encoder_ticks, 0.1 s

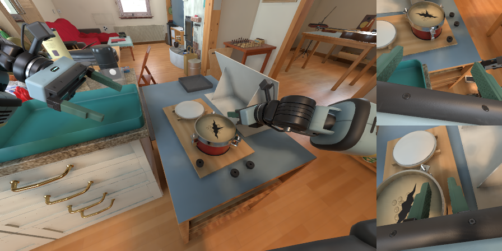R joints 106 65 -75 124 -136 54 54, 591 -244 141, 78 25 -57, 30 -96 -2, 28. L joints 100 41 -35 94 -65 90 -46, 527 157 275, -6 -83 -56, -99 13 -10, 110. Torso joints 328. Base. Head -7 44. Camera 221 -11 453, 72 -9 -69, -13 -99 0
3255,2784,1195,3457,498,2666,2658,28,3188,2514,1648,3118,1307,3067,1521,110,328,0,0,2048,1963,2546

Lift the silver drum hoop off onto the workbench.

3248,2782,1193,3456,489,2661,2657,28,3188,2514,1648,3118,1307,3067,1521,110,328,0,0,2048,1963,2546
